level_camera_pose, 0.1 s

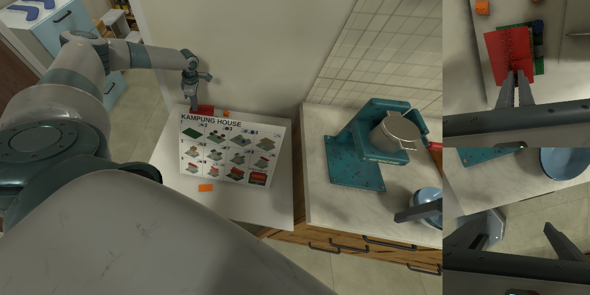R 515 489 51, 0 100 0, 83 0 -56, 128. L -136 688 668, -1 100 0, -7 0 -100, 9. Base. Head 34 58. Camera 800, 0 85 52, 100 0 0
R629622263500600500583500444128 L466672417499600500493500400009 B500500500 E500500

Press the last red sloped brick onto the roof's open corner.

L466673417499600500493500400000
